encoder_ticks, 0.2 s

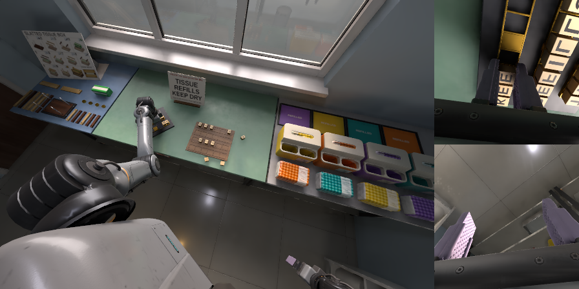R joints 8 71 -40 118 -71 -31 121, 280 -369 887, 0 0 -100, 0 100 0, 94. L joints 9 15 59 73 -9 -91 -64, 294 667 835, 0 0 -100, 21 98 0, 23. Torso joints 543. Base. Head 45 66. Camera 202 42 1653, 29 29 -91, 71 -71 0
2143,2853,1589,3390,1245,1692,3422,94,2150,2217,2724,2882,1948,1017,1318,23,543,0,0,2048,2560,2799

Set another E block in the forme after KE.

2143,2854,1589,3390,1245,1692,3422,94,2147,2218,2716,2881,1951,1019,1323,36,543,0,0,2048,2559,2799
